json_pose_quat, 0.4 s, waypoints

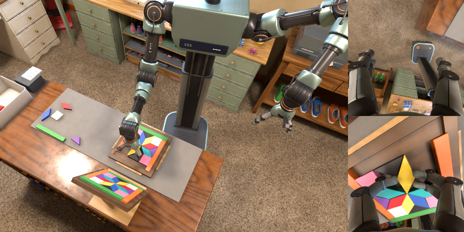R 536 -262 940, 0 0 -100, -62 -78 0, 28, tips 0 -25 130, 12 21 131, -12 21 131. L 412 362 1226, 0 0 -100, 0 -100 0, 126, tips 0 75 145, 12 -74 147, -12 -74 147. Base. Camera 1004 -24 2084, -54 -5 -84, -18 98 6
{"right": {"position": [0.536, -0.262, 0.940], "rotation": [0.001, 0.944, -0.329, 0.000], "gripper": 0.028, "thumb": [0.000, -0.025, 0.130], "index": [0.012, 0.021, 0.131], "middle": [-0.012, 0.021, 0.131]}, "left": {"position": [0.412, 0.362, 1.226], "rotation": [0.000, 1.000, 0.000, -0.001], "gripper": 0.126, "thumb": [0.000, 0.075, 0.145], "index": [0.012, -0.074, 0.147], "middle": [-0.012, -0.074, 0.147]}, "base": [0.000, 0.000, 0.000]}

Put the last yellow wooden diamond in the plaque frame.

{"right": {"position": [0.536, -0.262, 0.936], "gripper": 0.030, "thumb": [0.000, -0.026, 0.130], "index": [0.012, 0.022, 0.131], "middle": [-0.012, 0.022, 0.131]}, "left": {"position": [0.412, 0.363, 1.226], "rotation": [0.000, 1.000, 0.000, 0.000]}, "base": [0.000, 0.000, -0.001]}
